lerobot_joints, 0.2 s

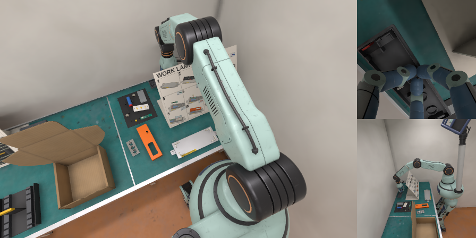R joints 3 64 57 0 61 -123, 613 -36 72, -14 0 -99, -50 87 7, 4, tips 0 -9 146, 7 5 145, -10 6 145. Torso joints 303. Base. Head -25 63. Camera 28 184 785, 41 -19 -89, -42 -91 0
{"j1.pos": 3.1, "j2.pos": 63.6, "j3.pos": 57.2, "j4.pos": -0.2, "j5.pos": 61.1, "j6.pos": -123.1, "grip.pos": 3, "thumb_x.pos": 0.0, "thumb_y.pos": -8.8, "thumb_z.pos": 145.8, "index_x.pos": 7.3, "index_y.pos": 4.6, "index_z.pos": 145.2, "middle_x.pos": -10.3, "middle_y.pos": 6.3, "middle_z.pos": 145.1, "t1.pos": 303.2, "forward.pos": 0.0, "left.pos": 0.0, "turn_left.pos": 0.0, "pan.pos": -24.8, "tilt.pos": 63.0}

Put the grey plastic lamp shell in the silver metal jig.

{"j1.pos": 3.2, "j2.pos": 58.2, "j3.pos": 58.9, "j4.pos": 0.0, "j5.pos": 64.9, "j6.pos": -122.2, "grip.pos": 6, "thumb_x.pos": 0.0, "thumb_y.pos": 9.2, "thumb_z.pos": 135.2, "index_x.pos": -12.7, "index_y.pos": -6.4, "index_z.pos": 130.3, "middle_x.pos": 11.3, "middle_y.pos": -6.8, "middle_z.pos": 129.6, "t1.pos": 303.3, "forward.pos": -0.2, "left.pos": 0.2, "turn_left.pos": 0.0, "pan.pos": -24.7, "tilt.pos": 63.0}
